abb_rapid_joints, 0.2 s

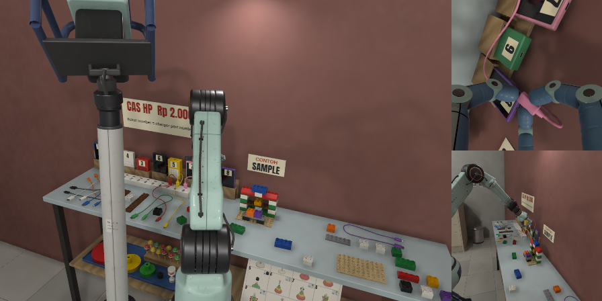R joints -13 26 100 -81 14 102, 656 105 191, 71 -5 -70, 68 -22 70, 14, tips 0 -19 134, 12 5 130, -12 5 130. Torso joints 282. Base. Camera -654 -125 829, 91 12 -39, 14 -99 4
MoveAbsJ [-13.5,26.3,100.0,-81.5,13.6,102.3], vmax, fine, tool0;
g_MoveTo 14.0;
Set_thumb [0.0,-19.3,133.7];
Set_index [11.8,4.7,130.0];
Set_middle [-12.0,5.1,129.8];
Set_torso [281.6];
Set_base [0.0,0.0,0.0];

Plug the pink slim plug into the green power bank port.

MoveAbsJ [-13.1,28.4,96.9,-83.8,13.7,105.3], vmax, fine, tool0;
g_MoveTo 0.2;
Set_thumb [0.0,-18.7,133.5];
Set_index [2.1,2.9,123.9];
Set_middle [-2.3,3.4,123.8];
Set_base [0.0,0.2,0.0];
